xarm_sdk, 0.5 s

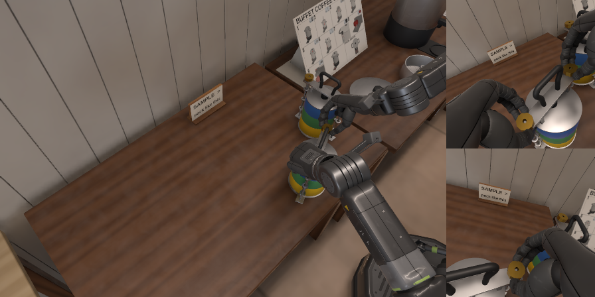R 611 93 189, 17 30 -94, 88 -48 1, 21, tips 13 29 124, 23 66 125, 6 64 125, -10 41 57, -22 41 52. L 590 239 190, -10 -33 -94, -96 28 0, 21, tips 16 -28 124, 24 -65 125, 6 -63 125, -10 -41 56, -22 -41 51. Base. Camera 506 728 883, 35 -47 -81, -81 -58 -1
right.set_servo_cartesian([610.9, 93.5, 189.4, 179.7, -20.1, 61.5])
right.set_gripper_position(183)
right.move_thumb(12.7, 29.2, 124.0)
right.move_index(23.4, 65.5, 125.3)
right.move_middle(6.2, 64.1, 125.4)
right.move_ring(-9.5, 41.2, 57.2)
right.move_little(-21.6, 41.1, 51.8)
left.set_servo_cartesian([589.6, 238.5, 189.8, -179.9, -20.2, -106.4])
left.set_gripper_position(188)
left.move_thumb(15.8, -28.1, 124.3)
left.move_index(23.7, -65.4, 125.3)
left.move_middle(6.3, -63.3, 125.1)
left.move_ring(-10.3, -41.3, 56.3)
left.move_little(-21.7, -41.1, 51.3)
base.move(0.0, 0.0, 0.0)

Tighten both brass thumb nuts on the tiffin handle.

right.set_servo_cartesian([610.1, 95.5, 188.6, 179.8, -19.6, 30.6])
right.set_gripper_position(50)
right.move_thumb(18.1, 43.2, 119.9)
right.move_index(22.6, 60.0, 123.1)
right.move_middle(5.7, 57.4, 122.4)
right.move_ring(-10.6, 42.1, 55.8)
right.move_little(-21.4, 41.5, 51.1)
left.set_servo_cartesian([591.7, 238.1, 191.6, -179.4, -20.5, -137.5])
left.set_gripper_position(54)
left.move_thumb(16.0, -41.5, 120.6)
left.move_index(22.6, -58.4, 123.4)
left.move_middle(6.1, -57.4, 123.0)
left.move_ring(-10.4, -42.4, 55.7)
left.move_little(-21.4, -41.2, 50.9)
base.move(-0.1, 0.0, 0.0)
